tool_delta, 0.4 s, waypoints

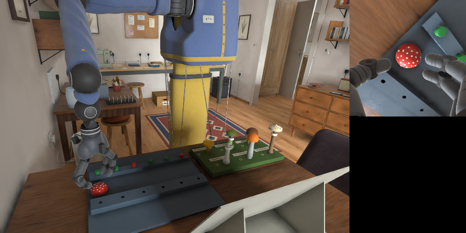R -260 485 612, 1 100 0, 43 0 90, 57, tips 0 -40 165, 15 39 166, -15 39 166. Base. Camera 1293, 1 36 93, 100 -3 0

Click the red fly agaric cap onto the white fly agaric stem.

R501501531500500500499t500500500i500500500m500500500 B500500500
